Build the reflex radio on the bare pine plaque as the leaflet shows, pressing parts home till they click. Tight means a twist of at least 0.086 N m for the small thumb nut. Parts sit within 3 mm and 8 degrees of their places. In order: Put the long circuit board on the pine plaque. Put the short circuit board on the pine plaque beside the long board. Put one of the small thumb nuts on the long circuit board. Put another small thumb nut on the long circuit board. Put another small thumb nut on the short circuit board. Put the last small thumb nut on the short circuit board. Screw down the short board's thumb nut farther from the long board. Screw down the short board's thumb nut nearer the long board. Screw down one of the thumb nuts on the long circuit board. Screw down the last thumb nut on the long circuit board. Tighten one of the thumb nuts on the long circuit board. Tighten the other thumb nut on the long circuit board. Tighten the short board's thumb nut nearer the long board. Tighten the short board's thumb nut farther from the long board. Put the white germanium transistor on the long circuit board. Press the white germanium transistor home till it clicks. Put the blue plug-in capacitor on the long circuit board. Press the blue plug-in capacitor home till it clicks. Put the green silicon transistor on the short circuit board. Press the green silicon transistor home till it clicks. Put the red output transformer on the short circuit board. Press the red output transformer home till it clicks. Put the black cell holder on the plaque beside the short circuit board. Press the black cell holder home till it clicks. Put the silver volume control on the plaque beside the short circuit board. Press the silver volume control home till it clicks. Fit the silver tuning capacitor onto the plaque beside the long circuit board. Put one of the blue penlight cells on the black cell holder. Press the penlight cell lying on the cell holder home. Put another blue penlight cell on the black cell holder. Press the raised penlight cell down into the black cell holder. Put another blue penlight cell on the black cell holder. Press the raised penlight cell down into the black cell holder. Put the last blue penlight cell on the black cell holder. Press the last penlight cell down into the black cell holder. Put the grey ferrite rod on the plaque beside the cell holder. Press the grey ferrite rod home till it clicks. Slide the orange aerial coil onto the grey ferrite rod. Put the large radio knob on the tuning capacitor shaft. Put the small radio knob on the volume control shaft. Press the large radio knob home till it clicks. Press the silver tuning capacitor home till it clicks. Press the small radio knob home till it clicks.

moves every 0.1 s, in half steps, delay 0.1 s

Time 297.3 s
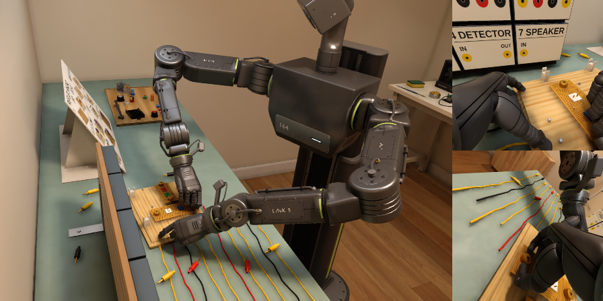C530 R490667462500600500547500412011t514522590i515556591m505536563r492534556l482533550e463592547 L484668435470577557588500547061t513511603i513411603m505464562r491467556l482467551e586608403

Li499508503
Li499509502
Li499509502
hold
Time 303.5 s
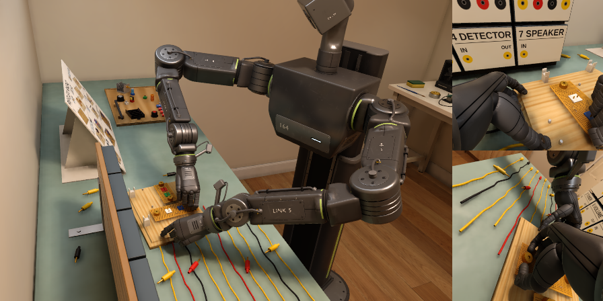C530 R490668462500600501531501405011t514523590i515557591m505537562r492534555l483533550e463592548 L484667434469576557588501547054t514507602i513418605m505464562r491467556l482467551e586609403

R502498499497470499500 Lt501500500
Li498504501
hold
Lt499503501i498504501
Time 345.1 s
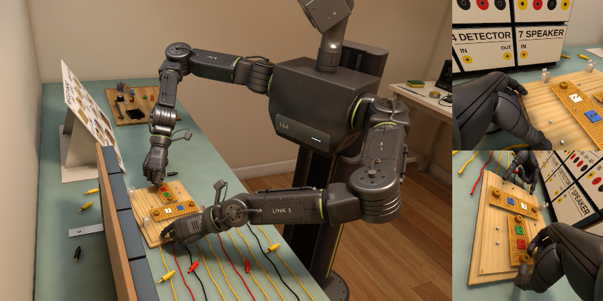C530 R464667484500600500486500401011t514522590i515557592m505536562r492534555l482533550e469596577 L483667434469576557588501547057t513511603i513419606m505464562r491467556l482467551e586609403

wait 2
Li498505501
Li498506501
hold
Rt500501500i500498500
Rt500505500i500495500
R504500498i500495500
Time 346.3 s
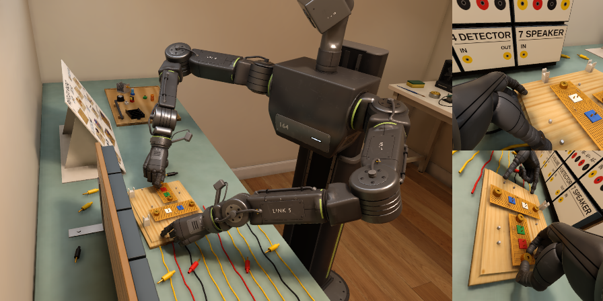C530 R464668484500600500486500401005t514526590i515553592m505536562r492534555l482533550e469596577 L483667434469576557588501547057t513511603i513419606m505464562r491467556l482467551e586609403

R503500501501560502500t503521487i505478484m501500497l500500498
R503500501501572502500t504525484i506475480r500500497
R503500501499576503500m500500497l501500498
R503500501498578501500t505525482i506474479m500500497r500500498l501500498 Li498505500
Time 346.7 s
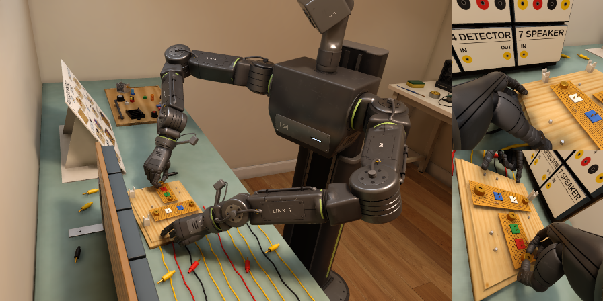C530 R465668485500600501452501412003t514528590i516552592m506536559r492534553l482533548e468598575 L483667434469576557588501547057t513511603i513419606m505464562r491467556l482467551e586609403

R503500501496578502500r500500498e485506461
R501500502498578501500m500500497r500500498l500500498
R500500500499578503500
R501500502501578502500i506473478m500500497r500500498l500500498 Li497506501
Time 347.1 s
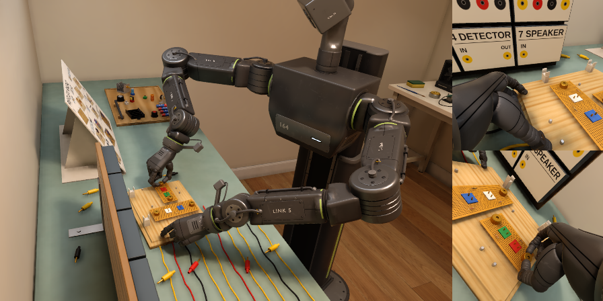C530 R465668485501600500424500435003t513529590i515552592m505536556r492534551l483533546e467599571 L483667435469576557588501547057t513511603i513419605m505464562r491467556l482467551e586609403

R503500501500578500500e482492422
R504502500500576500500e482456404 Le498498501
R501500502500560500500i506473477m500501499r500501498l500501499e489444414
hold
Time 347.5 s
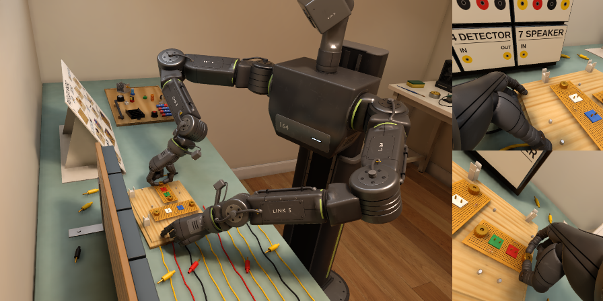C530 R465668484501600499404501471002t512529590i516552592m505536554r492533549l482533544e464598561 L483667435469576557588501547057t513511603i513419606m505464562r491467556l482467551e586609403

R499500503503518501500
hold
Rr499501499l500501499
hold
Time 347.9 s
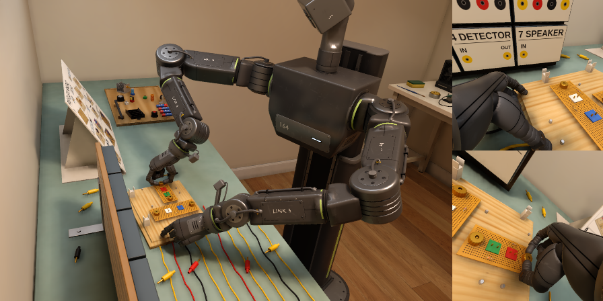C530 R465668484500600500402500482003t512529590i516552592m505537553r492534548l482534544e464592554 L483667435469576557588501547057t513511603i513419606m505464562r491467556l482467551e586609403

hold
R501500502500500500500t507523484i505475480r500501500
Rt504511494i502487493 Li497505500
Rt500499500i500500501r500499500
Ri499501500r500499500
Rt498498500i498503500
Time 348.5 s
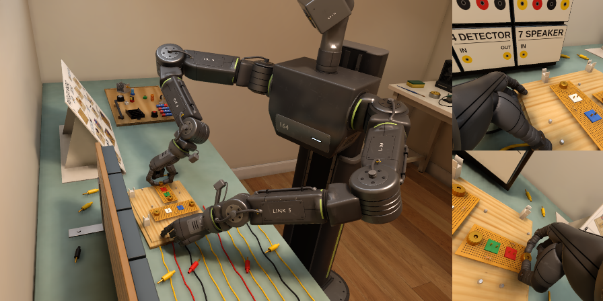C530 R465668485500600500402500483003t513528590i518551592m505537553r492535547l482535543e464592554 L483667435469576557588501547057t513511603i513419605m505464562r491467556l482467551e586609403

Rt499498500i499503500
Rt500496500i500504500 Li498506501
Rt501495500i499503499m500499504r500499502l500499503
Rt502497500m500499506r500499505
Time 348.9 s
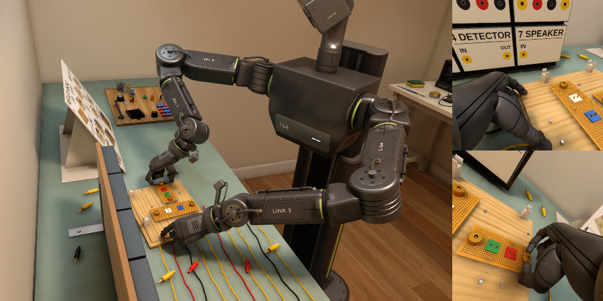C530 R465668485500600500402500483008t511526590i516555592m505537553r492535547l482535543e464592553 L483667435469576557588501547057t513511603i513419605m505464562r491467556l482467551e586609403

Ri499500499m500499507r500499504l500498505
Rt502500500m500500505l500500503
R501500502500486500500m500501504r500501503l500500502
R501498502500468500500r500501503l500500501
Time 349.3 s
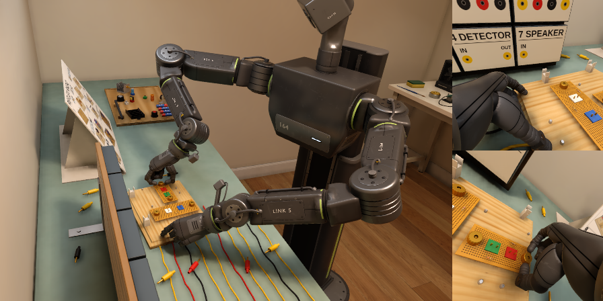C530 R465668485500600500402500483011t513523590i515557591m505536560r492533551l482533547e464592553 L483667434469576557588501547057t513511603i513419606m505464562r491467556l482467551e586609403

R501498502500444500500l500500501e507492550
R500496500500424500500r500500502e512506570
R502496499500412500500l501500501e516522588
R501496502500408500500
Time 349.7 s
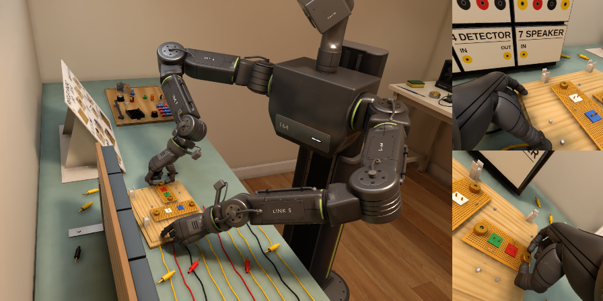C530 R465668485500600501409501459011t514523590i515556591m505537562r492534554l481534548e464592560 L483667434469576557588501547057t513511603i513419606m505464562r491467556l482467551e586609403

R499496503498416501500
R499496503498428501500l500500501e518514554 Li497505500
R500496500498450501500
hold
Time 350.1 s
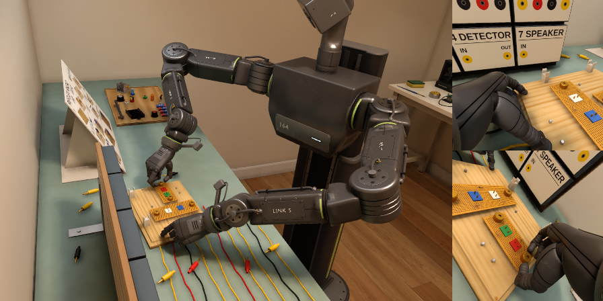C530 R464668485500600501436501423011t514523590i515556591m505537562r492534555l482533549e467595572 L483667435469576557588501547057t513511603i513419606m505464562r491467556l482467551e586609403

Li498505501
R502498499500496500500l500499500
R502498499500498500500 Li498506501
hold
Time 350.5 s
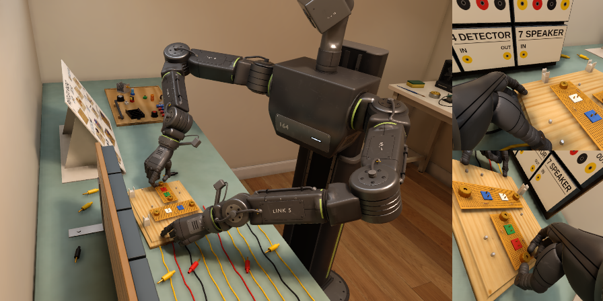C530 R464667485500600501446501416011t514523590i515556591m505537562r492534555l482533550e468596574 L483667435469576557588501547057t513511603i513419606m505464562r491467556l482467551e586609403

hold
Li498505500
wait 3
R504502498t500502500i500498500
Rt500504500i500495500
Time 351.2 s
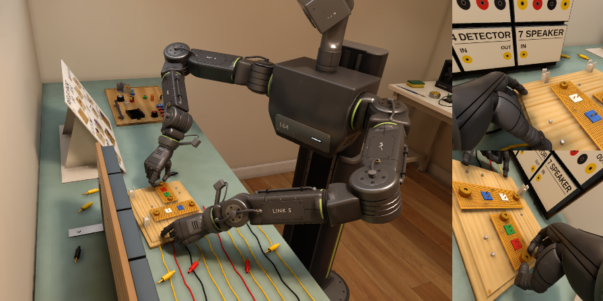C530 R464667485500600501447500415011t514523590i515556591m505537562r492534555l482532550e468596575 L483667435469576557588501547057t513511603i513419605m505464562r491467556l482467551e586609403

R504502498
R504502498499504498500t500503500i500495500
R502500499499524498500i500500501
R502500499500546500500t500499500i500499500
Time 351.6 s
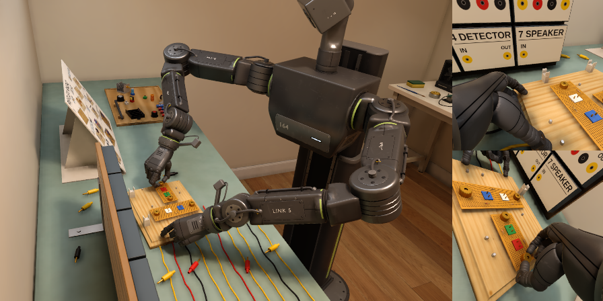C530 R464668485500600500446501416006t514526590i515552592m505537562r492534555l482532550e468596574 L483667435469576557588501547057t513511603i513419605m505464562r491467556l482467551e586609403

R503500501498564501500t501508496i502490494m500500499r500500499l501501499
R504500500499572503500t503519489i505480486m500500497r500500497l501500498
R503500501499576503500t504526483i506476480
R503498501501576502500t505525483m500500497l500500498
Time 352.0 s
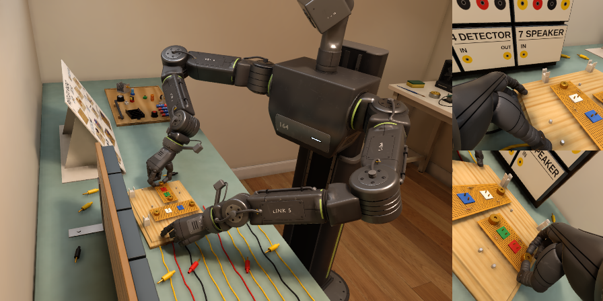C530 R465668485501600500422500438004t513527589i515551591m505537560r492534553l482533549e467597570 L483667434469576557588501547057t513511603i513419605m505464562r491467556l482467551e586609403

R503500501500576500500t506526482i506475480m500500497r500500498l501500498e483498426
R504500500500572500500r500500498e485464411 Li497506501e498498501
R503500501500554500500t508525482m500500497r500500498l501500498e491456427
Ri506474479r500500498l500500498
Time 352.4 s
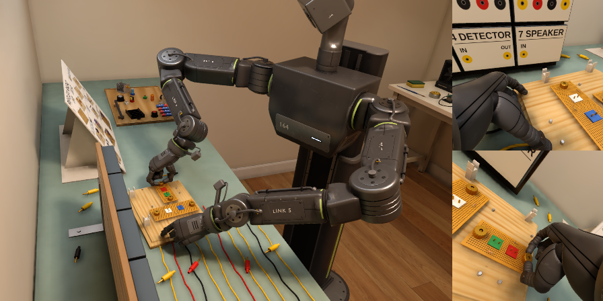C530 R465668484501600499404501473003t509529590i516552591m505537557r492534551l483533546e464597559 L483667435469576557588501547057t513511603i513419606m505464562r491467556l482467551e586609403

hold
Rt511525481m500500498r500500498l500500498
Li497505500
hold
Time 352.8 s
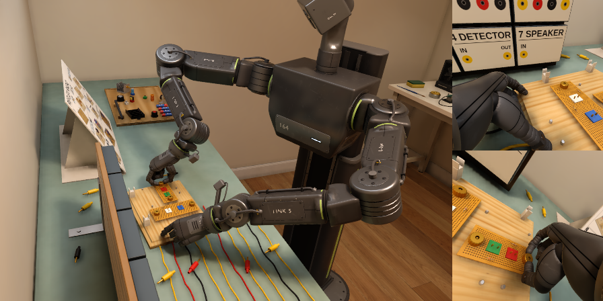C530 R465668484500600500402500482003t508529590i516552591m505537555r492534549l482533544e464593554 L483667434469576557588501547057t513511603i513420606m505464562r491467556l482467551e586609403

Rm500501498r500501499l500501499
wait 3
Rt513525480i506474479r499501499l500501500
Li496506501
hold
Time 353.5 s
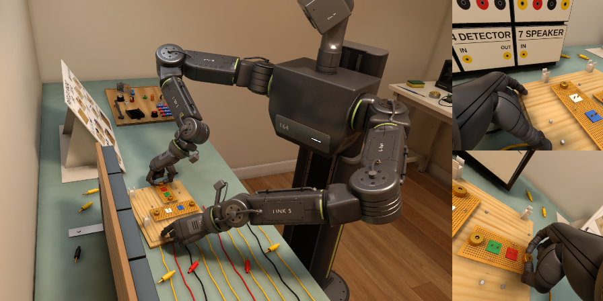C530 R465668484500600500402500482003t509529590i516552592m505538552r492535547l482534543e464593553 L483667435469576557588501547057t513511603i513419606m505464562r491467556l482467551e586609403

hold
Li497505500
hold
Li497504500
R500500500500502500500
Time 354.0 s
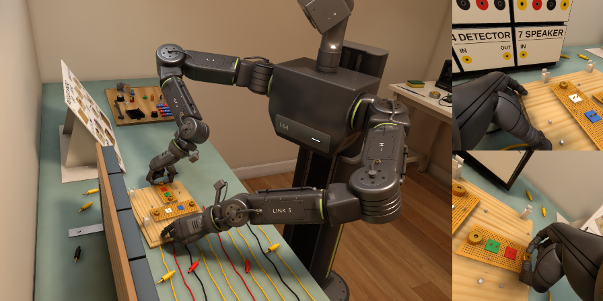C530 R465668485500600500402500482004t512529590i516552591m505538552r491535547l482535543e464593554 L483667435469576557588501547057t513511603i512419606m505464562r491467556l482467551e586609403

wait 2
Li498504500
hold
Ri506474480r500501500
Li498505501
hold
Li498506501
hold
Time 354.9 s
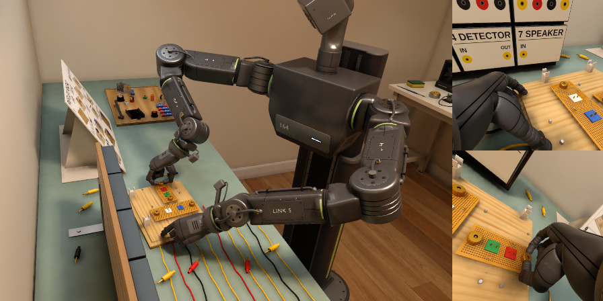C530 R465668485500600500402500482004t512529590i516552592m505538552r491536547l482535543e464593554 L484667435469576557588501547057t513511603i513419606m505464562r491467556l482467551e586609403

hold
Rt507519488i503481489
Rt502505498i500495498
Rt500499500i500501500 Li497505500
R502502499t500499500i500502500
Rt500498500i500503500
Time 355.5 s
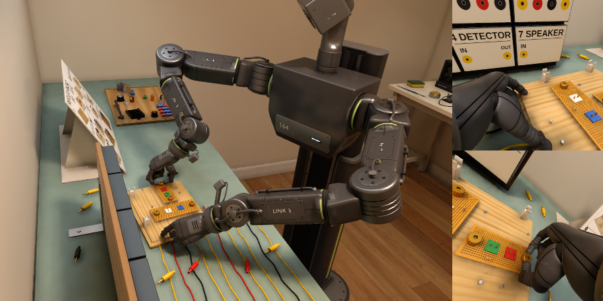C530 R465668485500600500401500483006t512527590i515552592m505538552r491536547l482535543e464593554 L483667435469576557588501547057t513511603i513420606m505464562r491467556l482467551e586609403

Rt500498500i500503500
Rt500496500i499504500
Ri500502500
Rt501497500m500499502r500500501l500500501 Li498505501
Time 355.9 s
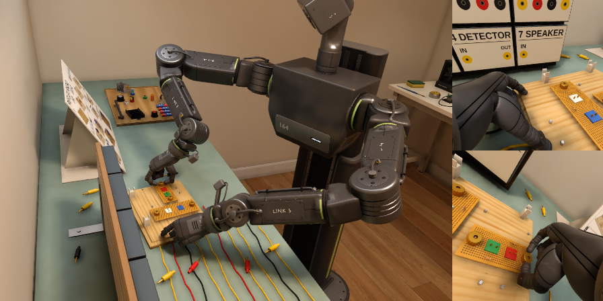C530 R465668485500600500401500483010t512524590i515556592m505538552r491536547l482535543e464593554 L483667435469576557588501547057t513511603i513420606m505464562r491467556l482467551e586609403

Rt502499500i499500500m500500505r500499504l500499503
R502490499i499500500m500500505r500499503
R502464499m500500505r500498505l500499504e502470504
R502436499t501500500m500500504r500500503e505448506
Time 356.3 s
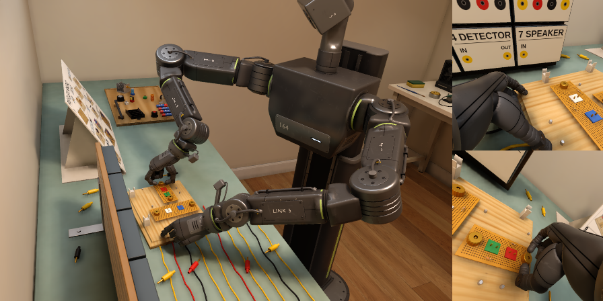C530 R465668485500600500401500483012t513522590i514556592m505538557r492535551l482534546e464593554 L483667434469576557588501547057t513511603i513420606m505464562r491467556l482467551e586609403

R501420502m500499504e510434506
R503422501m500499503r500500502l500500501e511440508 Li497504500
R503446501r500499502l500500501e508458507
Rr500499502 Li497504500
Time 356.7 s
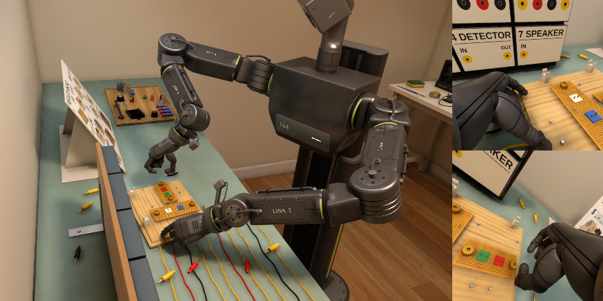C530 R465656485500600500401500483011t514522590i514556592m505537562r492535554l481533548e465584555 L483667435469576557588501547057t513511603i513420606m505464562r491467556l482467551e586609403

Rl501500501 Li497504500
hold
hold
hold
Rl500499501 L504470500
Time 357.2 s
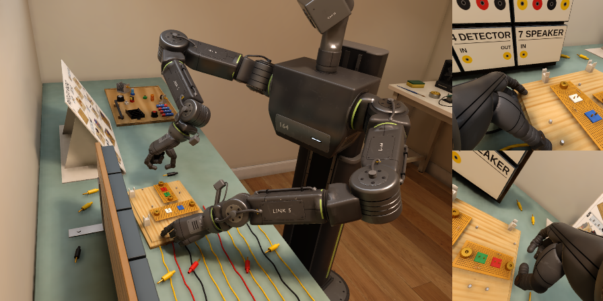C530 R465654485500600500401500483011t514522590i514556592m505536562r492534555l482533549e465581556 L483667435469576557588501547057t513511603i513419606m505464562r491467556l482467551e586609403

L504434500e499446494
L503406501i499502500
L504400505i502491499
L504428505i502489498
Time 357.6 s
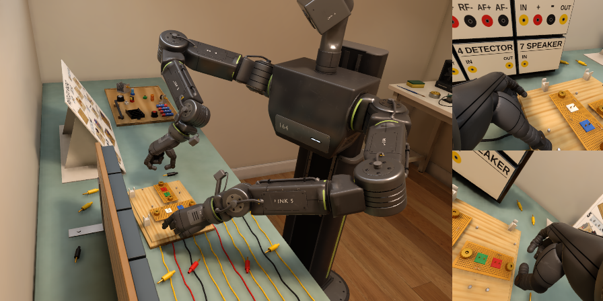C530 R465654485500600500401500483011t514522590i514556592m505536562r492534555l482532550e465582556 L484658434470577557588500547055t513511603i510423606m505464562r491467556l482467551e587603402

L504458503i502490498
hold
hold
hold
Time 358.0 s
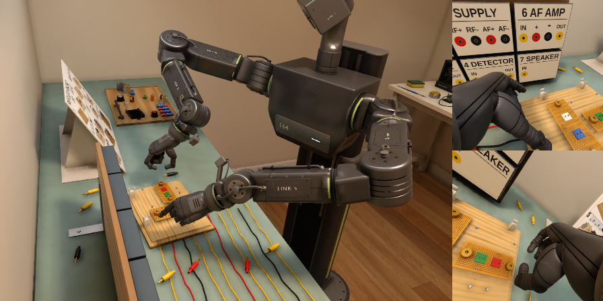C530 R465654485500600500401500483011t514522590i514556592m505536562r492534555l482532550e465582556 L484651435470577557588500547060t513511603i513412604m505464562r491467556l482467551e588597402

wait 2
B499496498
B494485491
B488471482
B483458474
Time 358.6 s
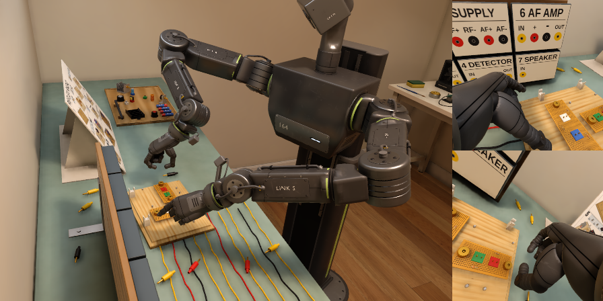C530 R464654487500600500401500484011t514522590i514556592m505536562r492534555l482532550e465582559 L482651437470576558589500546060t513511603i513412604m505464562r491467556l482467551e586597404

R495500513 B480450470
B480448469
B481453472
B485464477
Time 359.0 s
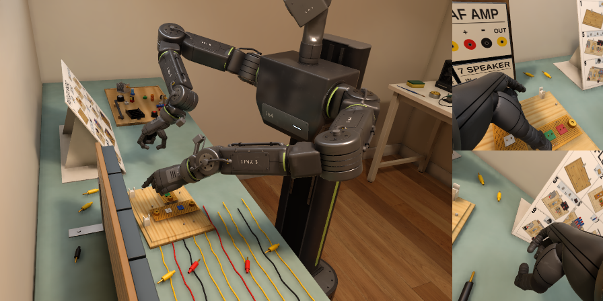C530 R451654523501600499400501493011t514522590i514556592m505536562r492534555l482532550e459582596 L465651471476577559593500537060t513511603i513412604m505464562r491467556l482467551e563597429

B491478486
hold
hold
hold
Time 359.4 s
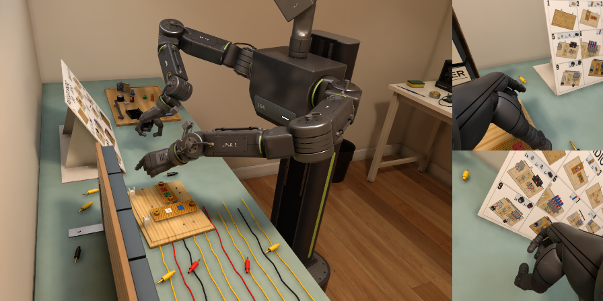C530 R448654535500600500400500497011t514522590i514556592m505536562r492534555l482532550e458581604 L460651483478577560594500534060t513511603i513412604m505464562r491467556l482467551e559597436

hold
hold
hold
hold
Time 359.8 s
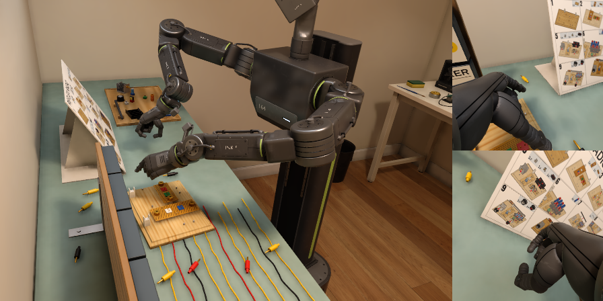C530 R448654534500600500400500497011t514522590i514556592m505536562r492534555l482532550e458582605 L460651482478577560594500534060t513511603i513412604m505464562r491467556l482467551e559597435

hold
hold
hold
hold
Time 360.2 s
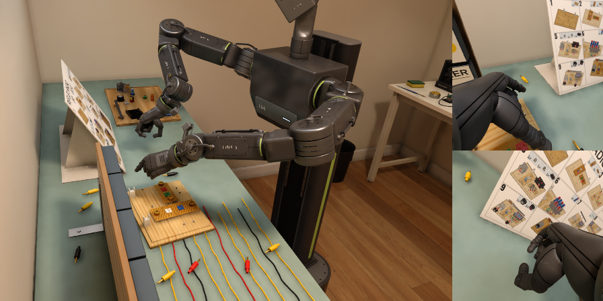C530 R448654534500600500400500497011t514522590i514556592m505536562r492534555l482532550e458582605 L460651482478577560594500534060t513511603i513412604m505464562r491467556l482467551e559597436

hold
hold
R502486499
R503474501e505482502
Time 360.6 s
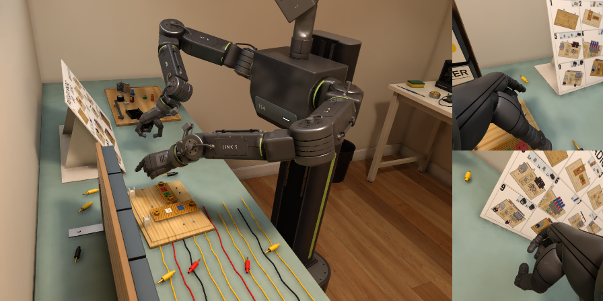C530 R448654535500600500400500497011t514522590i514556592m505536562r492534555l482532550e458582605 L460651482478577560594500534060t513511603i513412604m505464562r491467556l482467551e559597436

R503474501
hold
hold
hold
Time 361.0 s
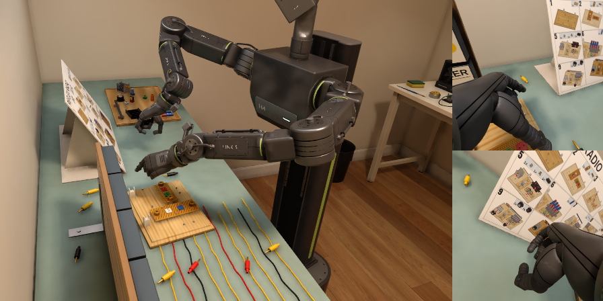C530 R448651535500600500400500497011t514522590i514556592m505536562r492534555l482532550e459579606 L460651482478577560594500534060t513511603i513412604m505464562r491467556l482467551e559597436

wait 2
Rt501500501i500501501
Rt501495507i499508508
Rt500483513i498520513
Rt501474513i499526511
Rt498472506i500522504
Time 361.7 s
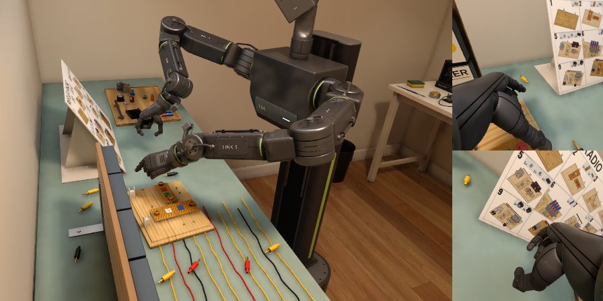C530 R448651535500600500400500497028t515513600i512570603m505536562r492534555l482532550e459579605 L460651482478577560594500534060t513511603i513412604m505464562r491467556l482467551e559597436

Rt498482500i501514499
Ri500506499
Rt499497499
hold
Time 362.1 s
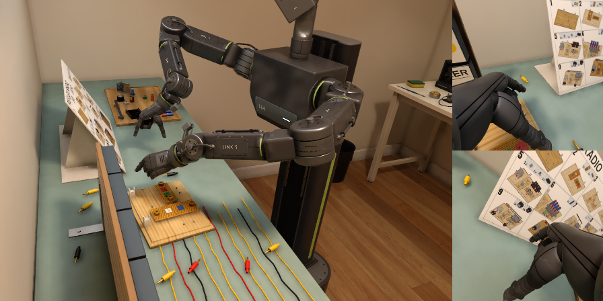C530 R448651535500600500400500497060t513490603i513589604m505536562r492534555l482532550e459579605 L460651482478577560594500534060t513511603i513412604m505464562r491467556l482467551e559597436

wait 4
R494478521500496500500t500510501i500495501 L513470496497500499500
R483460546500492500500t500515501i500490501 L529444486495500498500
R465462588500486500500t500515501i500488501 L564430466487502497500
R452478624500480500500t500513500i500490500 L600436449480504496500e592442466
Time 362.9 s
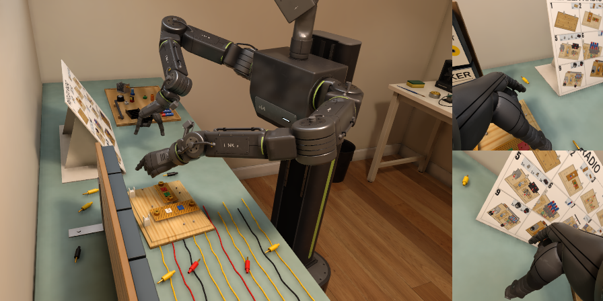C530 R447649537501600500400501495050t513497604i513583606m505536562r492534555l482532550e460579610 L461648481478577560594500534060t513511603i513412604m505464562r491467556l482467551e560595435

R443498646500476500500t500513500i500491499 L626448434475504494500e617448462
R439508657500474500500t500514500i500489500 L639460425472506494500e635452467
R437512662501474502500t500512500i500489500 L646466421471506492500
R435514666501474502500t500508500i500488500e630608610 L650470420471506490500
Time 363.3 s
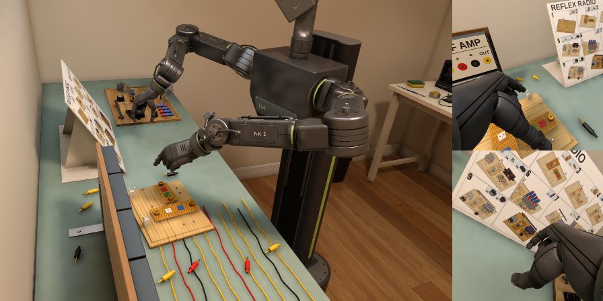C530 R438646557501600499401501483027t513513604i513570605m505536562r492534555l482532550e473592637 L478639472481584550594502533060t513511603i513412604m505464562r491467556l482467551e577587429

R435514666501474502500t500503499i500494499 L650470420471506490500
R434514670502474504500t502520494i503478494m500500498r500500498l500501498 L650470420471506490500
R434510670502474504500t500501500i500497500m500500501r500500501l500501500e587540542 L650470420471506490500
R434510669502474504500t501515496i502484496m500500499r500500499l500500499e564532526 L650470420472506489500
